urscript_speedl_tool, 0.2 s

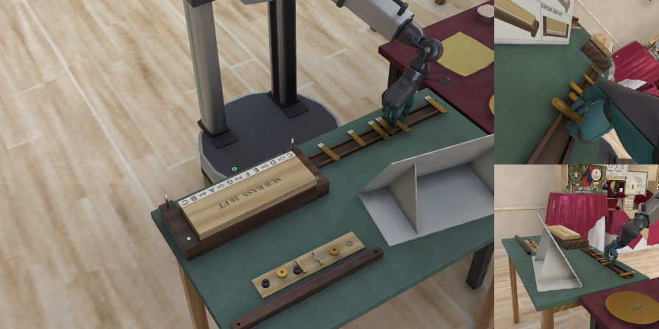R 367 1312 1455, -1 100 0, -83 -1 -56, 21, tips 15 30 122, 23 65 123, 6 65 123, -9 32 78, -18 32 70. Base. Camera 1334, -5 71 70, 100 7 0

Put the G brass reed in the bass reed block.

speedl(in_tool([0.001, 0.002, -0.001, 0.00, 0.00, 0.00]), a=5)
rq_move(219)
set_thumb([-0.001, 0.025, 0.000])
set_index([-0.003, -0.025, -0.004])
set_middle([0.000, -0.028, 0.001])
set_ring([0.000, 0.000, 0.000])
set_little([0.000, 0.000, 0.000])
set_base([0.000, 0.000, 0.00])
